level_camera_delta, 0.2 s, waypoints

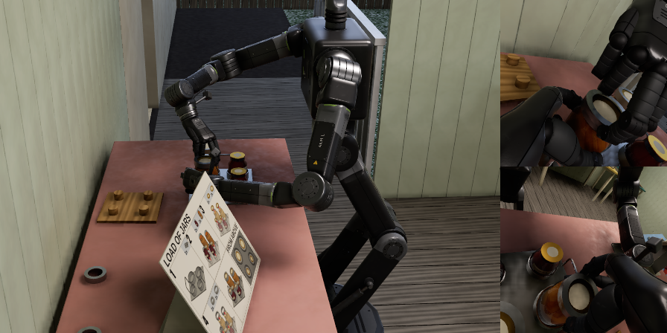R -134 894 1864, 0 100 0, 69 0 -72, 65, tips 15 7 124, 24 87 126, 6 87 125, -10 43 56, -22 42 51. L -136 949 1856, 31 41 86, 94 0 -34, 72, tips 15 -4 125, 23 -91 126, 6 -91 125, -9 -40 63, -21 -39 57. Base. Camera 1026, 0 44 90, 100 -1 0

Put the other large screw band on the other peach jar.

R500501500500510500485t502536493i498484499m500480496r500500500l500500500 L500500500500500500485t503456492i499524498m499523496r500500498l501499498 B500500500
